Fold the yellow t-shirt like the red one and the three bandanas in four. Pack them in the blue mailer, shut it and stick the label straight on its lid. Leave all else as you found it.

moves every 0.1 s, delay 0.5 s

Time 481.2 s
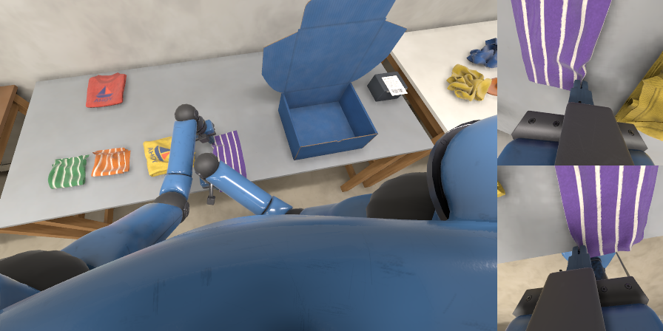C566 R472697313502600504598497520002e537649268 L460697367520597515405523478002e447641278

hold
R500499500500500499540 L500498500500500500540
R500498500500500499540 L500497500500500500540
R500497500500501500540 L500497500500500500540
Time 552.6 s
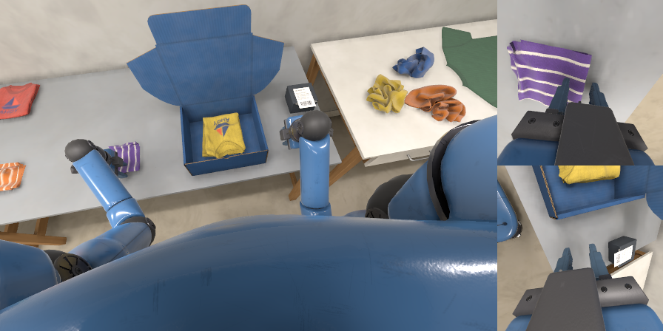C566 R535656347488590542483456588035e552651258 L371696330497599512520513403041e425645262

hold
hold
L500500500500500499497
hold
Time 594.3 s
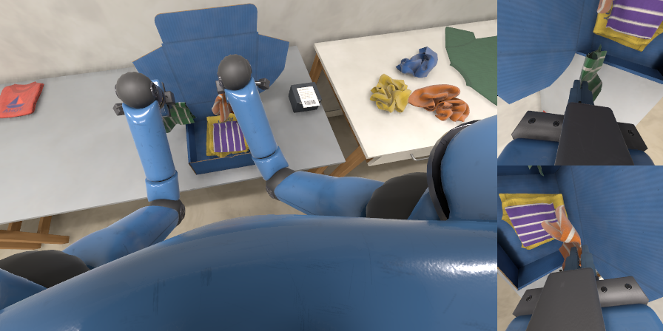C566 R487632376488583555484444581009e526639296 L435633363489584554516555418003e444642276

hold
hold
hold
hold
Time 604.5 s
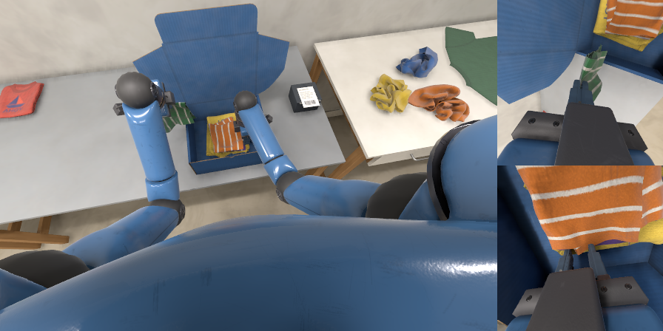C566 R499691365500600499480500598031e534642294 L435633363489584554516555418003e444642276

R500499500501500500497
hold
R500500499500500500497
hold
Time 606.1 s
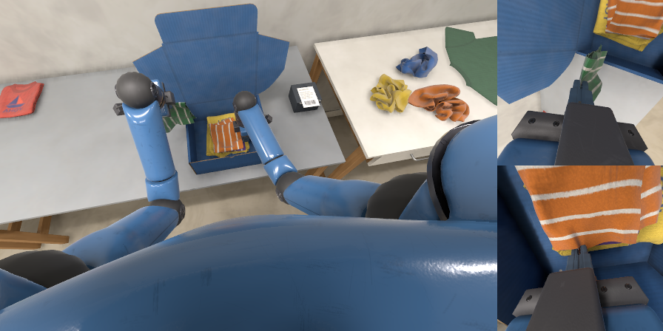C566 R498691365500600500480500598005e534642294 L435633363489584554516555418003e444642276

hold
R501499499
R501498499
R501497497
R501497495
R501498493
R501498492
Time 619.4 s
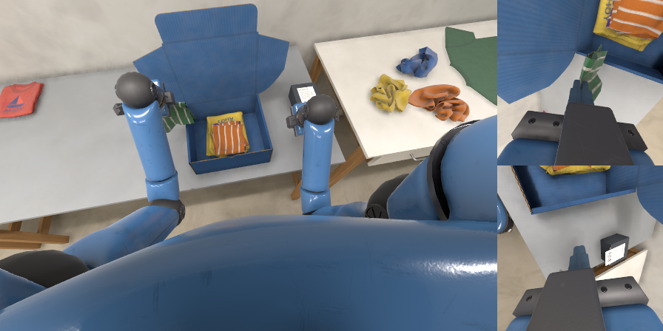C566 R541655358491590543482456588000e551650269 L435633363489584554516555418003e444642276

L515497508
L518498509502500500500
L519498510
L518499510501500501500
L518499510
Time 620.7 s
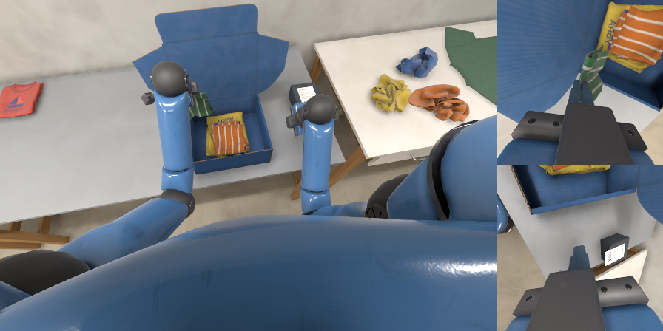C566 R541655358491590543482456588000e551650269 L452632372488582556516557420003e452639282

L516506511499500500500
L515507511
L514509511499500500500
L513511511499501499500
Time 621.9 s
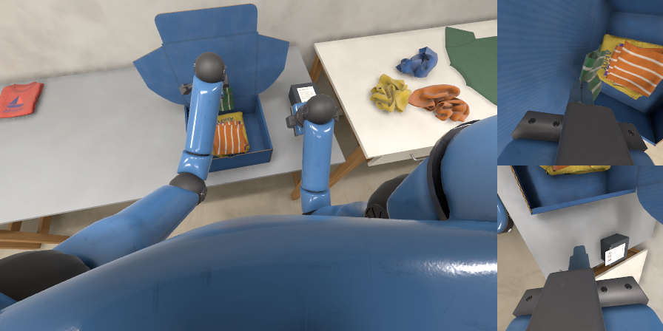C566 R541655358491590543482456588000e551650269 L472642387489585552516553417003e460632290

L502517491495500499500
L503514485495500499500
L503511482495500499500
L504508481495500499500
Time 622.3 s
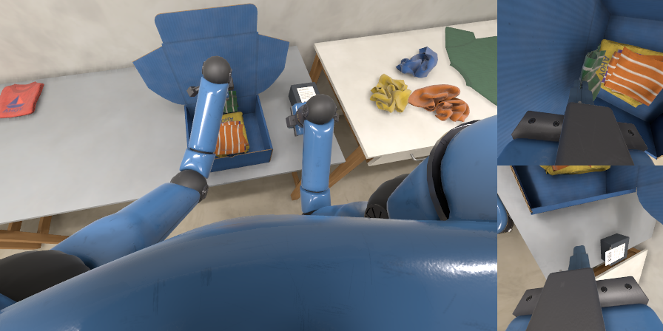C566 R541655358491590543482456588000e551650269 L475649390490586549517550415003e461631291

L504508480495500499500
L504509480495500499500
L504510481494500499500
L504511481494500499500
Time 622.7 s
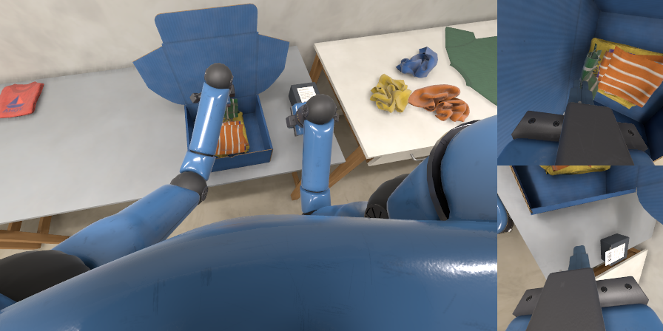C566 R541655358491590543482456588000e551650269 L476657387491590543518544412003e461633289

L504512482494500499500
L503513482494500499500
L503513483495500499500
L503513483495500499500
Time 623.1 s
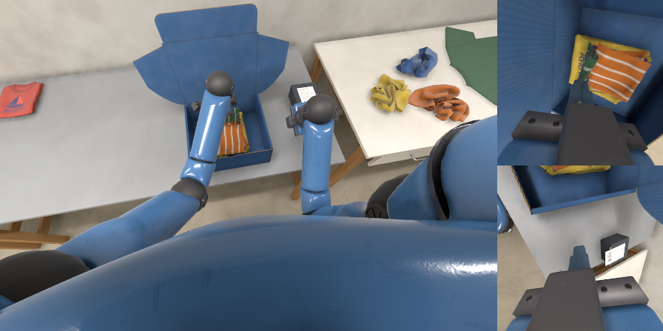C566 R541655358491590543482456588000e551650270 L478661378493593536518537409003e461635286

L503514483495500499500
L503514485495500499500
L503515485496500499500
L503516485496500499500
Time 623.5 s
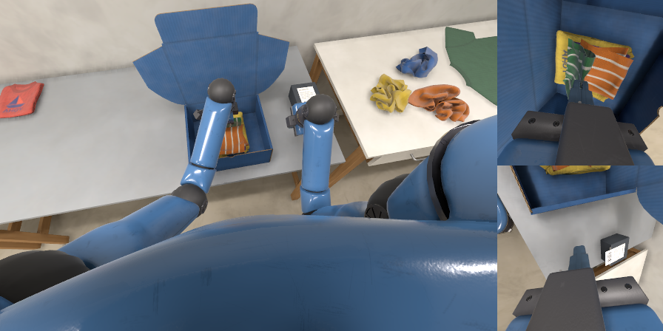C566 R541655358491590543482456588000e551650269 L479667370494596527519528406003e460637282

L503515486496500499500
L503514487497500499500
L502512490498500499500
L501508493
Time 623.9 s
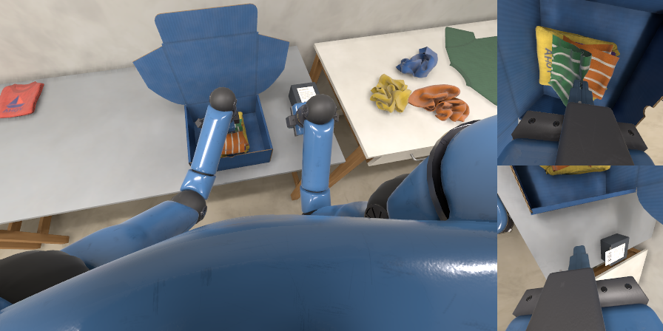C566 R541655358491590543482456588000e551650270 L481672364495598521519522404003e460640279

L501505495499500500500
hold
hold
hold
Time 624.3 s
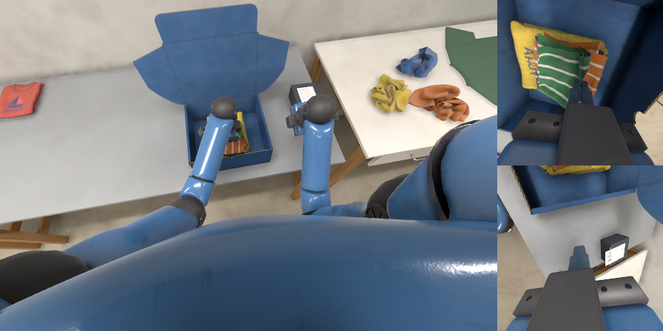C566 R541655358491590543482456588000e551650269 L482680357497599515519515403003e459642275

hold
hold
hold
hold
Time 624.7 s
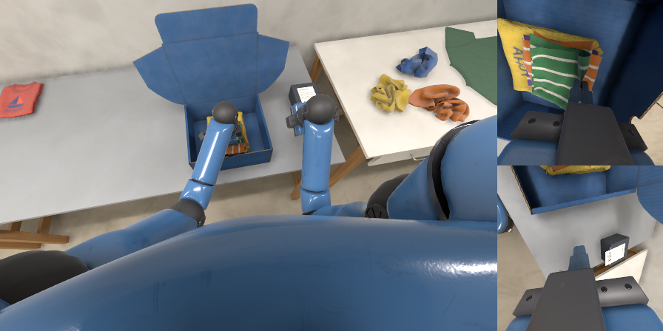C566 R541655358491590543482456588000e551650269 L482682355497599513519514403003e459642273

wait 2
L500499500500500500537
L500498500
L500497500
hold
L499498500
L499496500
L498488499501500500500
L497479497502500501500
L492474497503500501500
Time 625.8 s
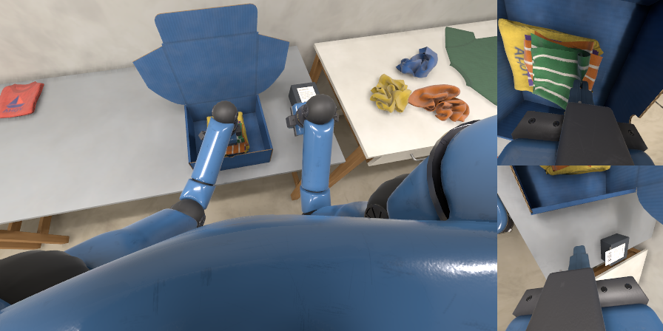C566 R541655358491590543482456588000e551650269 L482682355497599514519514403003e459642273

L486473497504500501500
L480477498504500501500
L476481499503500501500
L473485500503500501500
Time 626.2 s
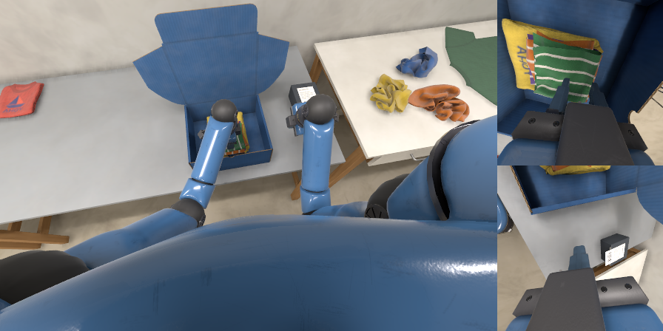C566 R541655358491590543482456588000e551650269 L482679355497599514519514403040e459642274

L471487500503500501500
L470489500503500501500
L470491499503499500500
L469493499502499500500
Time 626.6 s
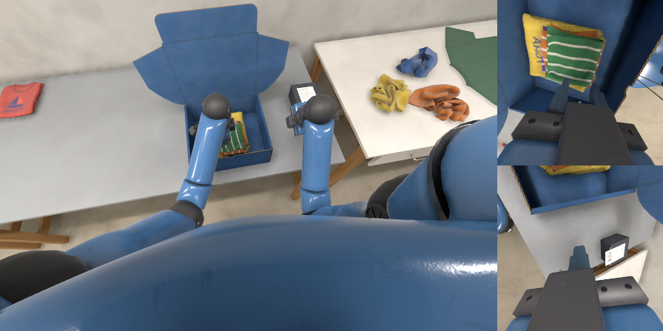C566 R541655358491590543482456588000e551650270 L476668354496598520519520404040e457643272

L470494499502500501500
L473495500
L476496500502500501500
L483498500
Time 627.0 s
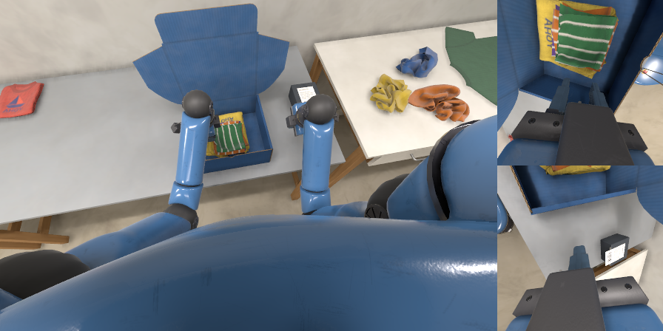C566 R541655358491590543482456588000e551650269 L464662354495597524519525405040e453644271

L490499500
L496499500
hold
L500500500
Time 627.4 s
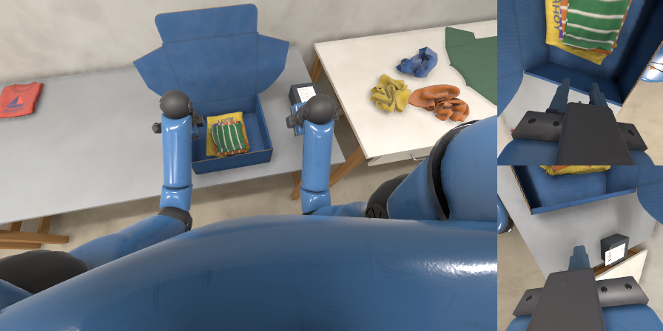C566 R541655358491590543482456588000e551650270 L452659353495596527519528406040e449645270

hold
hold
R500496500e500496500 L500496499e500497499
R500490500e500490500 L500490499e500490499
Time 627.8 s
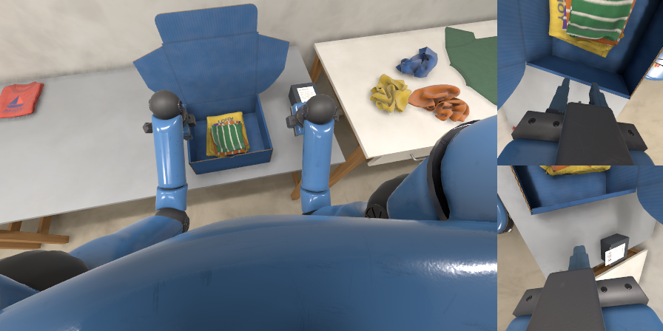C566 R541655358491590543482456588000e551650270 L446659353494596528519529406040e447645269

R500483500e500483500 L500484500e500484500
R500478499e500480501 L500478500e500480501
R500474499e500479504 L500473500e500478503
R500476500e500479503 L500476500e500479502
R500478500e500480502 L500478500e500480500
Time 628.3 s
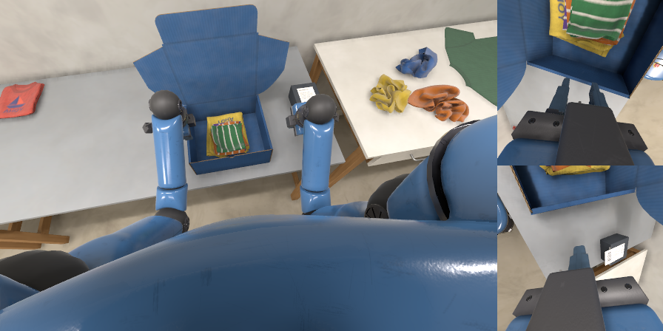C566 R541655358491590543482456588000e551651270 L445658353494596528519529406040e447646269

R500481500e500480500 L500481500e500481499
R500481500e500480499 L500481500e500480499
R500480500e500480500 L500479500e500480500
R500479499e500480500 L500479500e500480500
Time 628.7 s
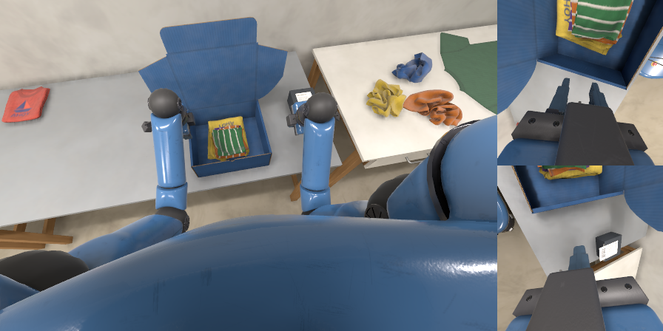C566 R541653358491590543482456588000e551651271 L445657353494596529519529406040e447646270

R500481499e500480499 L500481500e500480499
R500480500e500480500 L500481500e500480499
R500480500e500480500 L500480500e500480499
R500481500e500480499 L500480500e500480499
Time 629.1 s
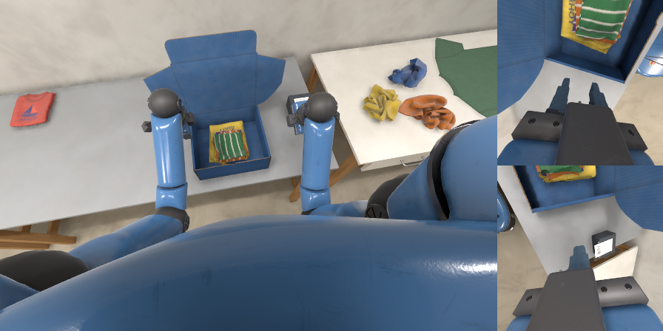C566 R541653358491590543482456588000e551651271 L445657353494596528519529406040e447646270

R500484500e500480497 L500484499e500481497
R500490500e500484496 L500490499e500485496
R500496499
L500499500
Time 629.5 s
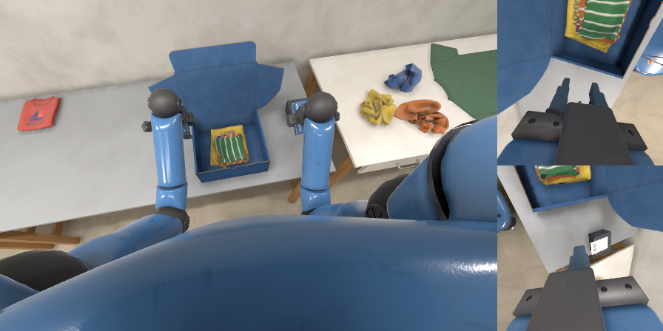C566 R541653358491590543482456588000e551650271 L445657354494596528519529406040e447645270

hold
hold
hold
R499498502500500501538 L498498501501500500497
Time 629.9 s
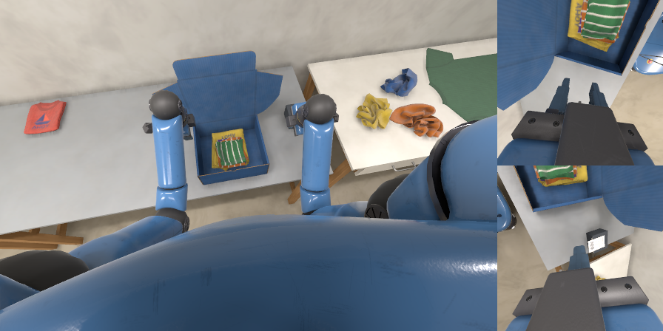C566 R541655358491590543482456588000e551650270 L445659353494596528519529406040e447645269

R499497505 L495497502501500500497
R498496509501500500500 L490495505501500500500
R497494514502500500500 L486492509502500500500
R496492519502500501500 L483490512503501499500
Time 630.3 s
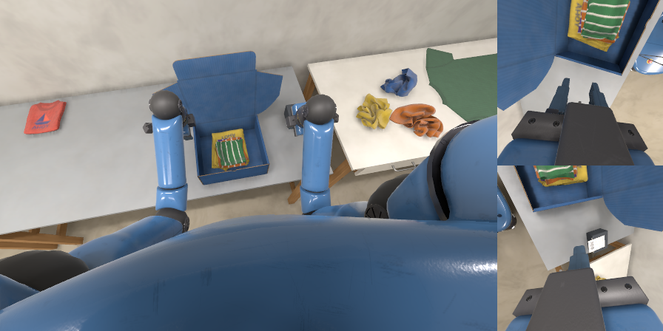C566 R541655358491590543482456588000e551650269 L445659353494596528519529406040e447645269

R495492521502500502500 L481490513503501499500
R495491521 L481489513503500500500
R496490521502500501500 L482488513503500500500
R496490522501499502500 L482488514502500499500
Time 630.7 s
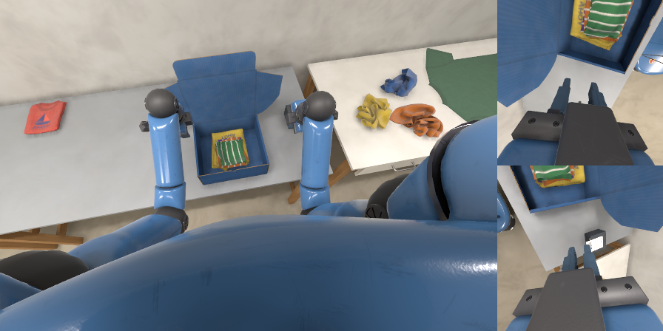C566 R540654361491589544482455588023e551650272 L442657355494595530519531407037e446645270

R495490522500499502500 L483488514502501498500
R495490522499500502500 L483488514501501498500
R495490522499499502500 L483487514501501498500
R496490522498499502500 L485487515501501498500
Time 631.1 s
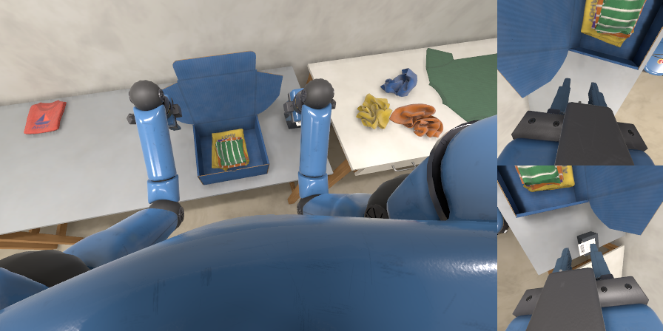C566 R538650370489588546483453586038e550648280 L434653361495594534519535408037e443643274

R496490522498499502500 L486488515500501498500
R496491523498499502500 L488489515500501497500
R496492523496499502500 L490491515499501497500
R495493522494499503500 L492492516498501496500
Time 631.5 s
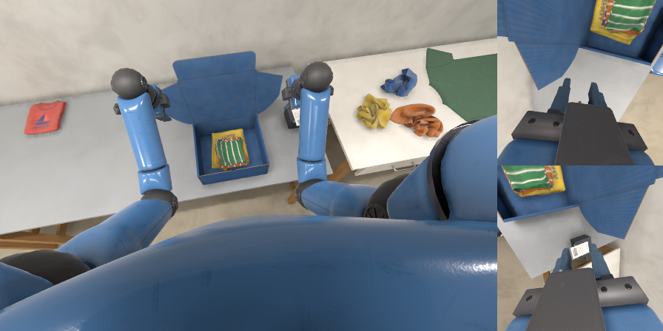C566 R536646380486588545484453587038e549645290 L426647367498593536518536409037e439639281

R496495522493499503500 L493493517497501495500
R496496523493499503500 L494495517496502495500
R496496523492498503500 L494495516496502495500
R496497522491498502500 L495496516496501495500
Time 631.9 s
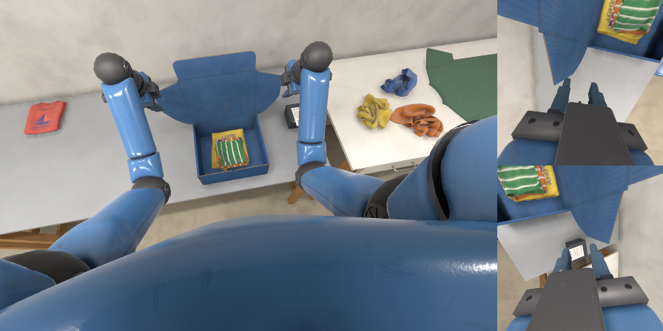C566 R534642391482589542483456588038e549640302 L421643374503593536518535408037e435634288

R496498522490499502500 L496498516495501494500
R496499521489499503500 L497500516494502494500
R496501518489499503500 L498501515494502494500
R494507510490499502500 L502507509493501495500
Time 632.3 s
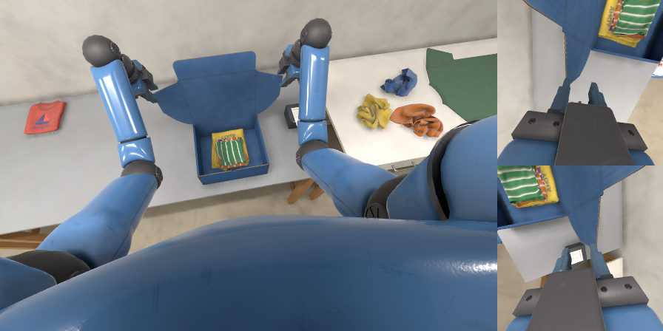C566 R532640401478592531484465592038e549632314 L418640381510595531518529406037e430627296

R492515502491499500500 L506514504492500497500
R491520498492500499500 L510520501493500498500
R491521497493500499500 L510521500494500498500
R493520498495500499500 L508520500495500499500
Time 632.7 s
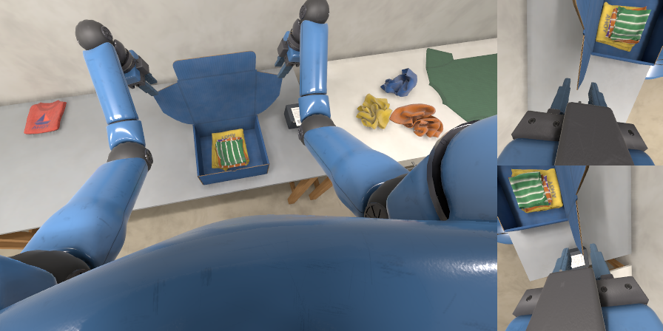C566 R531640409474595517483478596038e549619328 L416640388518595524518520404037e426617305

R494518498496500499500 L506517501496500499500
R496513499497500499500 L504513501497500499500
R498507500498500500500 L502507501498500500500
L501503500
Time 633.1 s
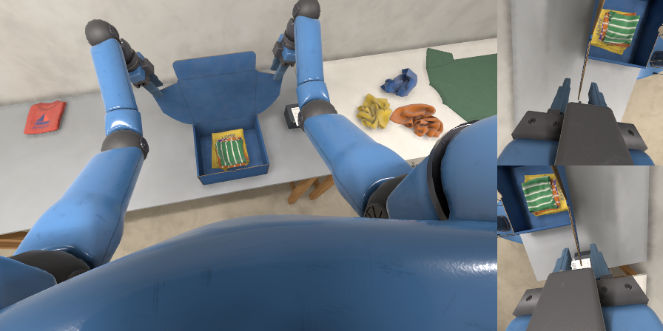C566 R527647412473596501482493598038e548611333 L419647391524596511518507402037e425611309

R500500499
hold
hold
R500499499500500500497 L500500499500500500497
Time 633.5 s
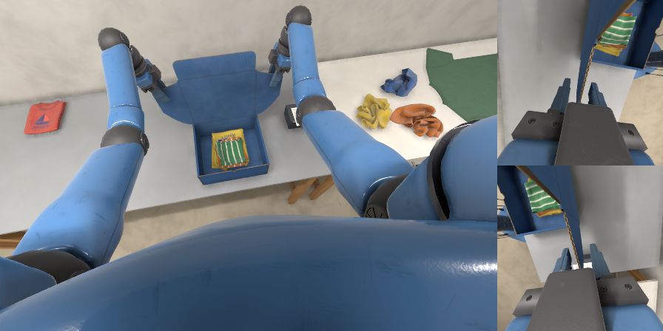C566 R525654411474597496481499598038e546609335 L421653391526596506518501402037e426608311

R500500499500500500496 L500500499500500500496
R500500500
L500499500
hold
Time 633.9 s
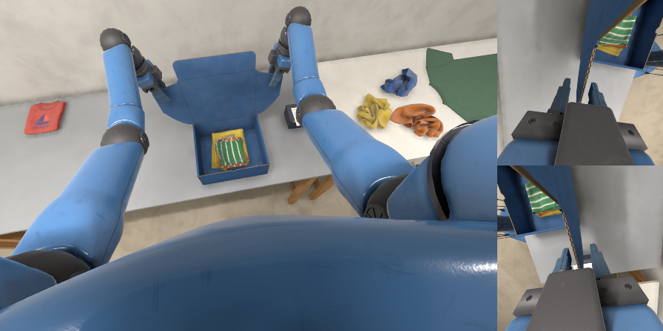C566 R525654411474596495482500598038e546609335 L421654391526597505518500402037e426608312

R500499499500500500497 L500499500500500500497
hold
R500500500500500500497 L500500499500500500497
R500500500
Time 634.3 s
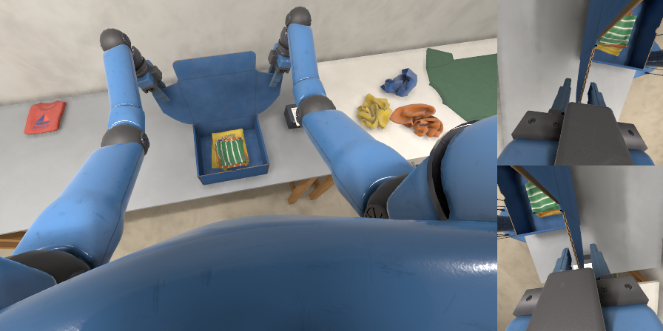C566 R525654411474596495482500598034e546609335 L421654391526597505518500402033e427608311

R500499500500500500497 L500500500500500500497
hold
R500500499500500500497 L500499500500500500497
R500500499
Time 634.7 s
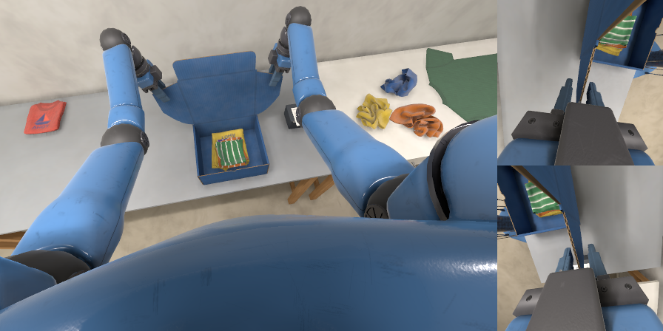C566 R524654411474596495482500598031e546609335 L421654391526597505518500402030e427608312

R500500500500500500497 L500499499500500500497
R500499500
R500499499500500500497 L500500500500500500497
hold
